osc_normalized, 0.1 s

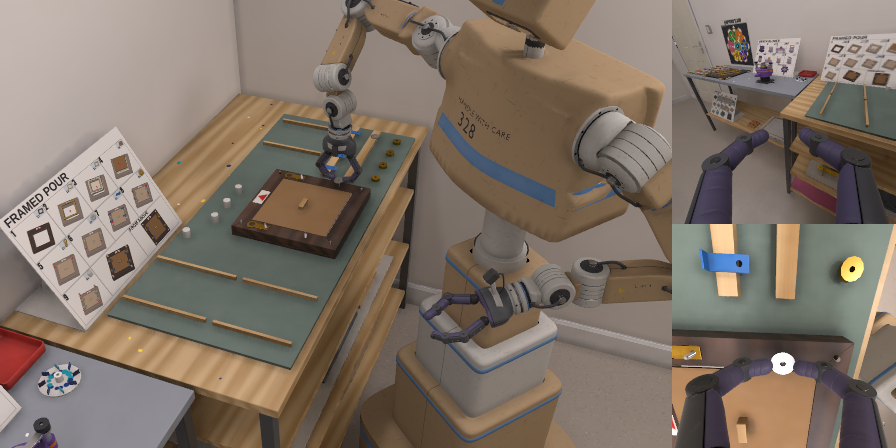R 161 -478 856, 0 0 -100, -64 76 0, 20, tips 0 -20 131, 0 17 131. L 330 179 969, 91 -33 -27, -34 -94 0, 34, tips 0 25 146, 0 -25 146. Base. Camera 968 905 1937, -40 -69 -61, -87 50 1

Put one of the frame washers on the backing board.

[0.005, 0.000, -0.005, 0.000, 0.000, 0.000, 0.91, 0.000, 0.000, 0.000, 0.000, 0.000, 0.000, -0.002, -0.001, 0.001, 0.000, 0.000, 0.000, 0.46, 0.000, 0.000, 0.000, 0.000, 0.000, 0.000, 0.000, 0.000, 0.000]
